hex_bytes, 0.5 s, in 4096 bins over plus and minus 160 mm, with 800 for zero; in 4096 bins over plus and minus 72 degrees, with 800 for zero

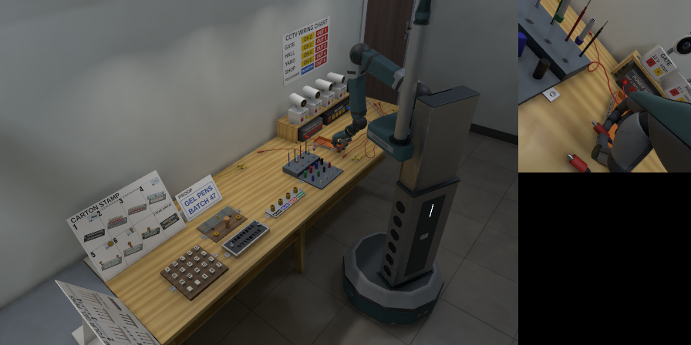R 379 1202 1820, 6 100 6, -74 1 67, 0, tips 18 35 106, 19 56 108, 7 44 63. Base. Camera 1243, -4 59 81, 100 6 0

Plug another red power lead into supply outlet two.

5F19585C488E9D0B3EFFF800800800800800800800800800800800800
